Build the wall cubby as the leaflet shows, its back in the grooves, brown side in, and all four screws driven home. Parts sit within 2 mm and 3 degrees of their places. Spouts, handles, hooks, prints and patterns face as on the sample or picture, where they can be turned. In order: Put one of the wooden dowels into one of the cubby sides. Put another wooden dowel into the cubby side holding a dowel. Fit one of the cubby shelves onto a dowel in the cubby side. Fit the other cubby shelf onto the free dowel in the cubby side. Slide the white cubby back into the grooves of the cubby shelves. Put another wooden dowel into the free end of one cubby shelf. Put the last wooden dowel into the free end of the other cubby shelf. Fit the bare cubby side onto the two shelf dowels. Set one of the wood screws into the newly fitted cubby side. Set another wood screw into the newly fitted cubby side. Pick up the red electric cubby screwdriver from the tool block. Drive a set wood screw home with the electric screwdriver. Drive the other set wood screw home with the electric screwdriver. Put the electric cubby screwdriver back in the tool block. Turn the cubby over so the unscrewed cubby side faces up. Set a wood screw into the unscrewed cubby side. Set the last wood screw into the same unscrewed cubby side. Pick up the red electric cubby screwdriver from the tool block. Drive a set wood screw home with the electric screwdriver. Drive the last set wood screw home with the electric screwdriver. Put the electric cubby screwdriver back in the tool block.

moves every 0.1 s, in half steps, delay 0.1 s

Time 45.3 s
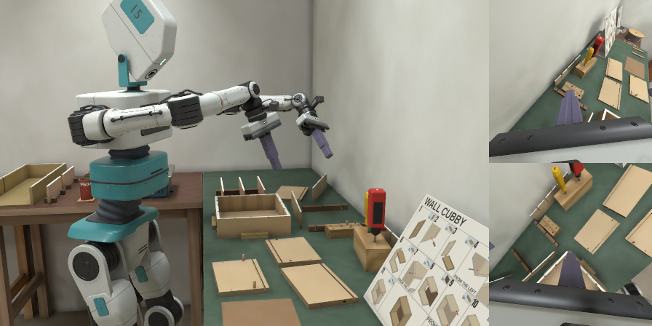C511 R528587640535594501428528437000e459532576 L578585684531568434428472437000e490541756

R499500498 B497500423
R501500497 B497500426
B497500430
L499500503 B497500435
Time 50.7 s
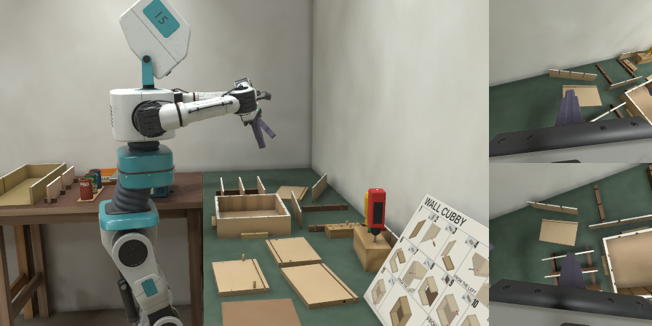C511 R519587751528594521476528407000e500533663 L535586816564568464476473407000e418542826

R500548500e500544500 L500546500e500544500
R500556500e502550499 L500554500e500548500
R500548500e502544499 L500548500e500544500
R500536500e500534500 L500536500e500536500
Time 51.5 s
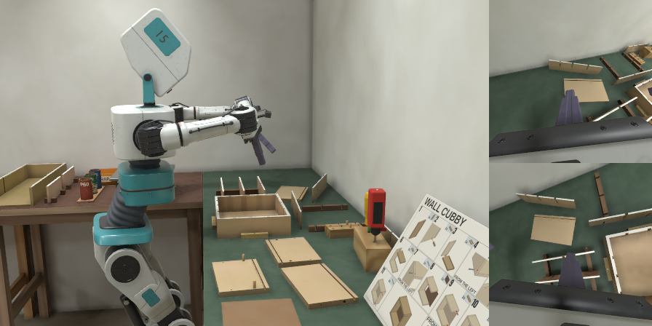C511 R520605752528594521476528407000e501550663 L535604816564568464476472407000e418559826

R500530500e500532500 L500530500e500534500
R500520500e498526501 L500520500e500528500
hold
hold
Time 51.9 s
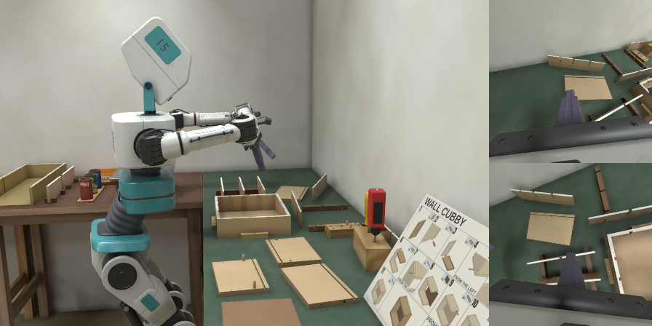C511 R520611752528594520476527407000e500557663 L535610816564568464476472407000e418566826

hold
hold
hold
R522518501 L514522500
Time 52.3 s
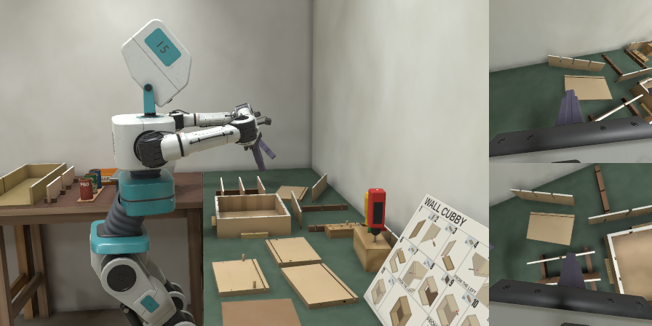C511 R519612752528594520476527407000e500557663 L535610816564568464476472407000e418566826

R545538500 L531546500
R555560501502502499500 L545564500500502500500
R552570503 L549570499500502500500
R540568500 L547568499
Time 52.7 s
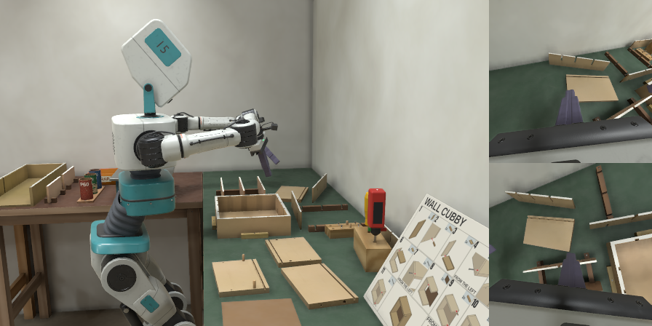C511 R526617752528594521476528407000e501561663 L539617816563568463476472407000e425570823

R526562500500500500500 L539560499500500500500
R514546500500502500500 L529542501
R506530498 L518526503
R502514499 L508512502
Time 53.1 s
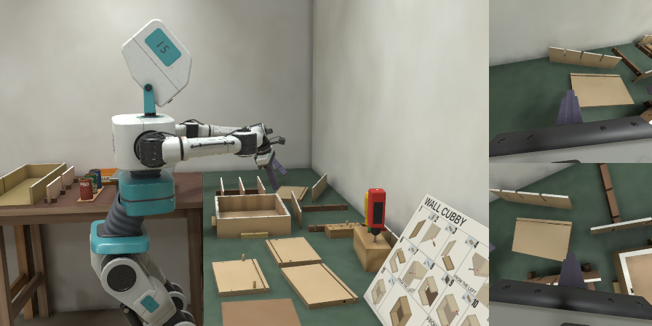C511 R534633752528594520475528407000e501568664 L549631816563568462475472407000e437577816

hold
hold
L500500500
R502502499 L500502500
R501510502 L500510500
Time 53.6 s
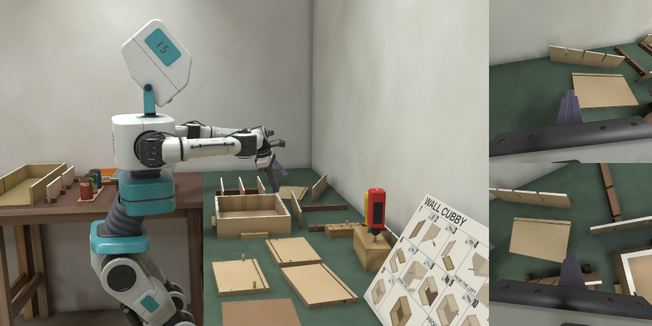C511 R534634752529594520475528407000e501569664 L550633816563568463475472407000e438578815

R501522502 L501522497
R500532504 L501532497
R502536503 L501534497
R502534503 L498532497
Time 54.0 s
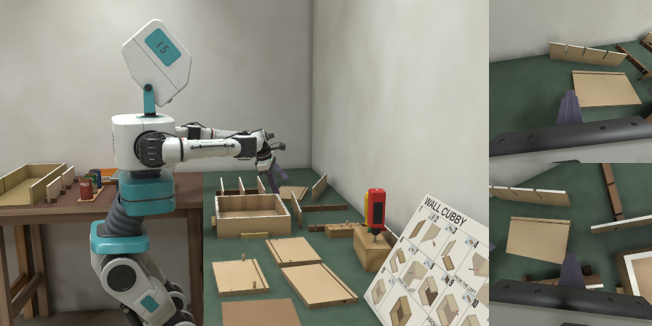C511 R534639752529594520475528407000e501572665 L551637816563568463475472407000e439580814

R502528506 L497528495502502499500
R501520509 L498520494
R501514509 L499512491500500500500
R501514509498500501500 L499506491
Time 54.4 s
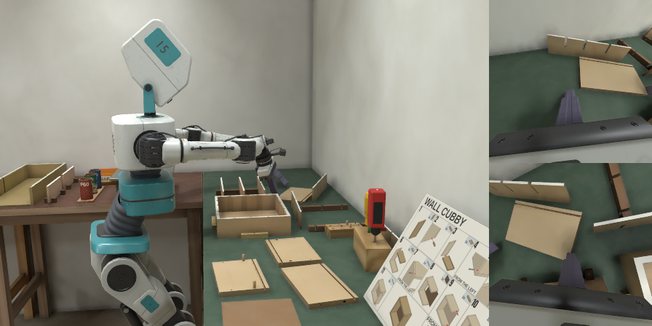C511 R535644754529593521475528407000e500574666 L550643815563568463474473407000e439583814

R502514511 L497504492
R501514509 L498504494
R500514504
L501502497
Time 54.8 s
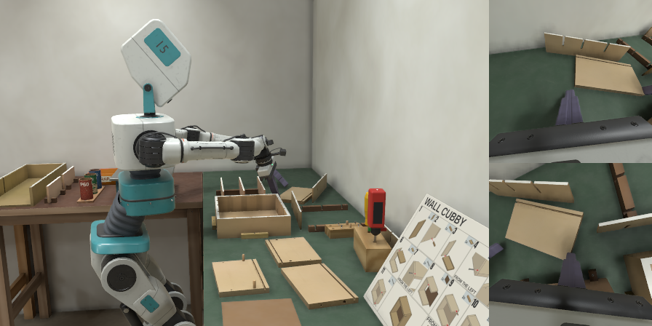C511 R535644755529593520475528407000e499575669 L550644813563568463474473407000e437583815

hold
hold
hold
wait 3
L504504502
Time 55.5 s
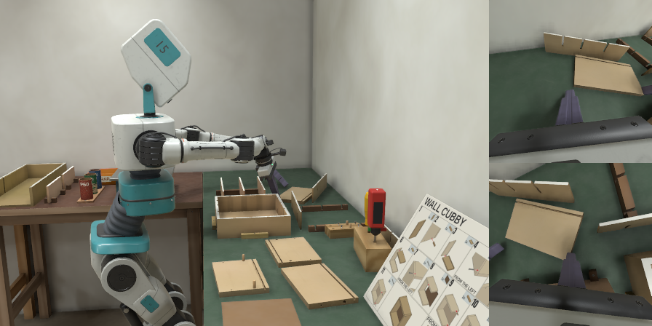C511 R535644756529593520475528407000e499575669 L549644812563568463474473407000e437583815

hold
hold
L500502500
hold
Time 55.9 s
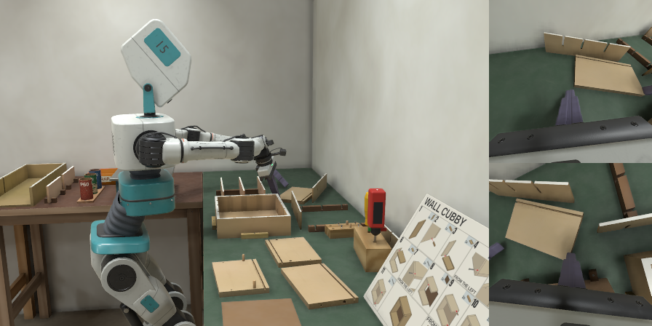C511 R535644756529593520475528407000e499575669 L550644812563568463474473407000e438583814

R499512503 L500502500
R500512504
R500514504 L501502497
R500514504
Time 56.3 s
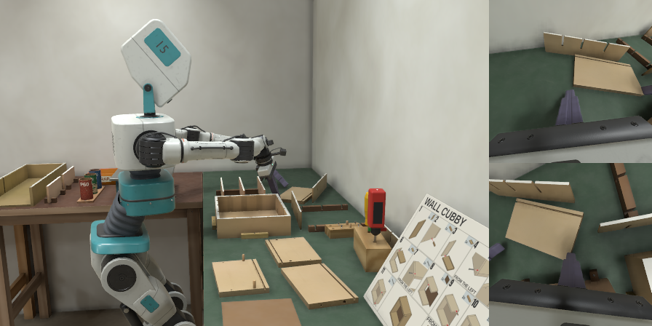C511 R535644756529593520475528407000e499575669 L550644812563568463474473407000e437583815

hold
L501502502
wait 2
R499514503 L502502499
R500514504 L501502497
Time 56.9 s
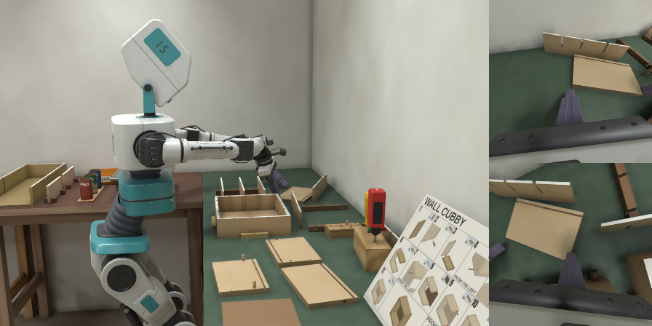C511 R535644756529593520475528407000e498575670 L549644812563568463474473407000e437583815

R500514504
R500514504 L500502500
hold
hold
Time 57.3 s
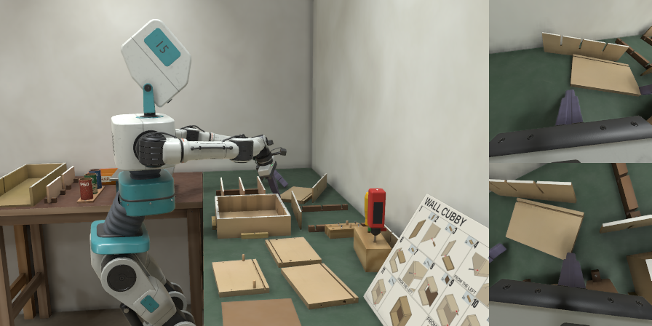C511 R536644757529593520475528407000e498575671 L549644811563568463474473407000e437583815

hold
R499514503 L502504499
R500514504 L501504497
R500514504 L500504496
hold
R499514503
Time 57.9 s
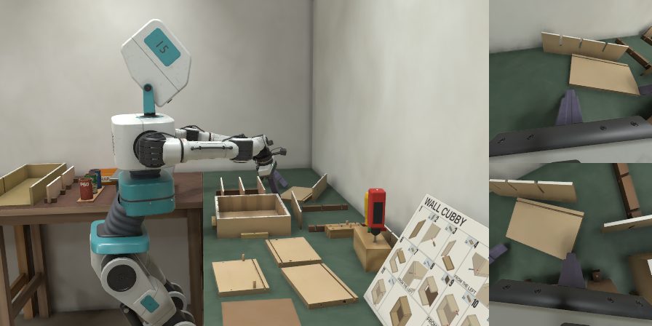C511 R536644758529593520475528407000e498575671 L549644811563568463475473407000e436583816

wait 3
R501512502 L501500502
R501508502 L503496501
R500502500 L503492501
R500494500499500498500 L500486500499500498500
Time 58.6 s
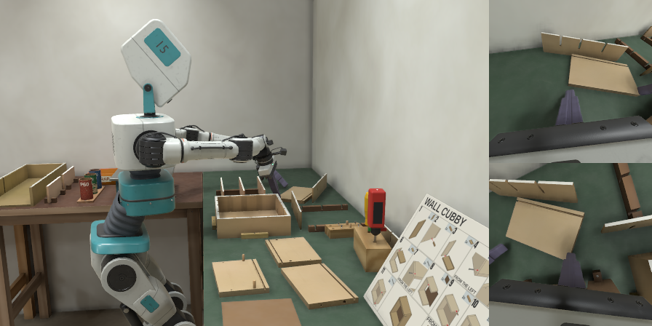C511 R536644758529594520475528407000e497575672 L549643811563568463474473407000e436583816

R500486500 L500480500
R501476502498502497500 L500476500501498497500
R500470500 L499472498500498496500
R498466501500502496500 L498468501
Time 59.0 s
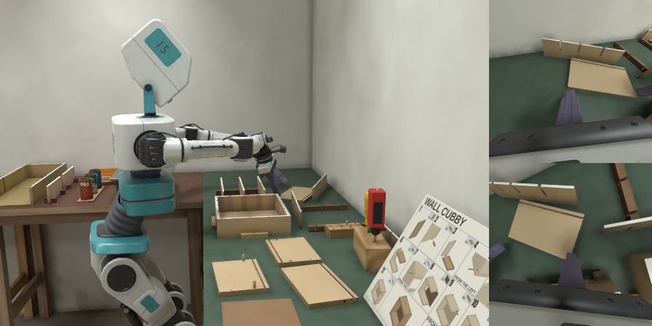C511 R536641758530593519475527407000e498573672 L549639811564567463475473407000e434581817

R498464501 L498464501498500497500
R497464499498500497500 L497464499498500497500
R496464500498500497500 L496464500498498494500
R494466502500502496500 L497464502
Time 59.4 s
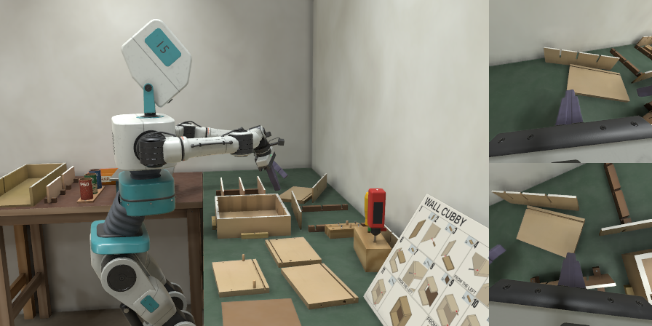C511 R536633758533593518475528407000e498569672 L549632811566565463474472407000e431578819

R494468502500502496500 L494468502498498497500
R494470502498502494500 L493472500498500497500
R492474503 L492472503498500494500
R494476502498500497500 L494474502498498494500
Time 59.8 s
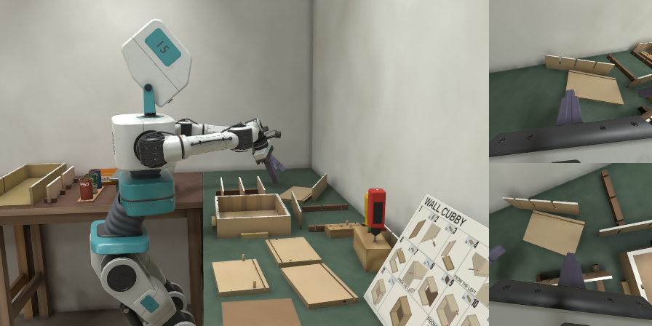C511 R534626758537591517475528407000e497565672 L548625811569562463475473407000e428576822

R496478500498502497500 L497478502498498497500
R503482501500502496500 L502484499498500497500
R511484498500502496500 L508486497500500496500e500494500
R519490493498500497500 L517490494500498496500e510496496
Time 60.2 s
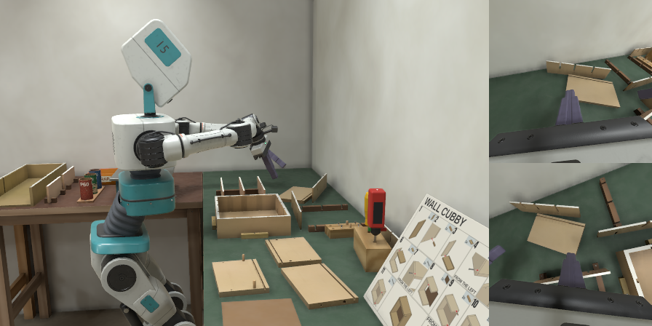C511 R533621759540590516475528407000e497562673 L547619811572559463475472407000e425575823

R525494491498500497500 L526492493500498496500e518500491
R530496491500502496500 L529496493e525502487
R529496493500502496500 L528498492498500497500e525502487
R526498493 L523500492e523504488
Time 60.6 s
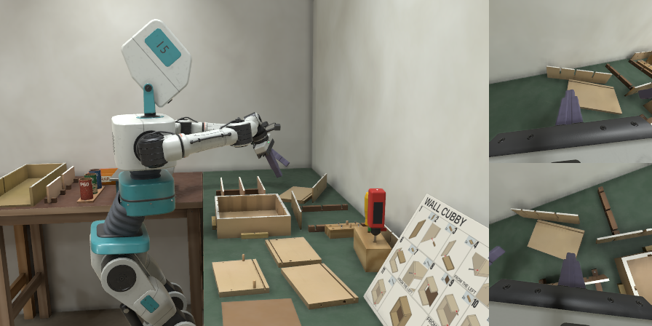C511 R538619757543589515475528407000e497561673 L552618810573557463475473407000e428574821

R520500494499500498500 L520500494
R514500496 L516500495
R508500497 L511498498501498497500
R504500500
